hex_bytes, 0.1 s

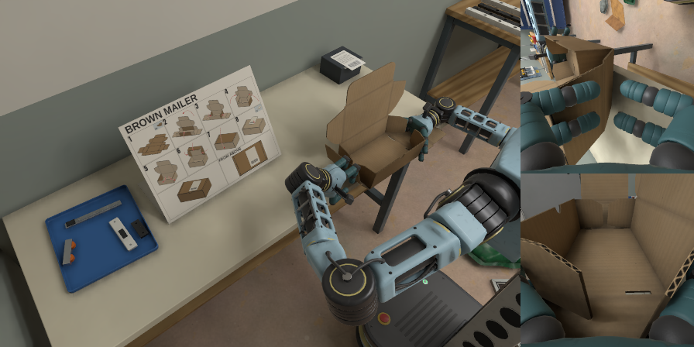R 432 893 909, -81 8 -59, -59 0 81, 112, tips 19 -92 115, 19 87 118, -19 92 115, -19 -89 118. L 228 841 700, 63 60 49, -47 80 -37, 17, tips 19 19 108, 19 -14 106, -19 -15 106, -19 15 106. Base. Camera 1720, -1 75 66, 100 2 0

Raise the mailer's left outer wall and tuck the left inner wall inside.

8008008008008008000008008008008008008008008008008008008007A476C85D7AB7EC7F7AC38008008008008008008007D4805800800800800800800
